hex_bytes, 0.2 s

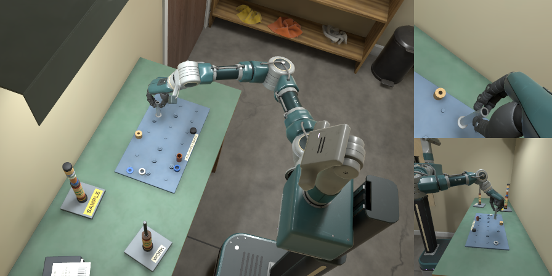R -71 1165 847, -1 100 -2, -95 0 31, 7, tips 15 36 123, 24 58 125, 6 58 125, -10 43 56, -22 42 51. Camera 1332, 8 85 52, 100 -10 0

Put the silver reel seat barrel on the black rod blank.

A0C76370E814809779FFF800800800800800800800800800800800800800800800
